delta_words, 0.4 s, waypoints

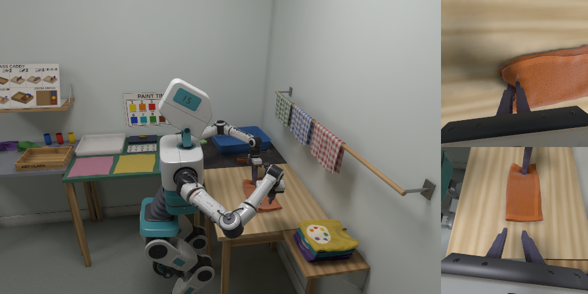R 244 903 1243, -3 90 44, 100 0 8, 40. L 232 1004 1573, 4 98 -17, 20 -17 -97, 9. Base. Camera 1024, 1 44 90, 100 -2 0

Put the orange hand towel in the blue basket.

R right 1 tipaway 0 L down 1 near 4 tipaway 0 close 2 B499500500
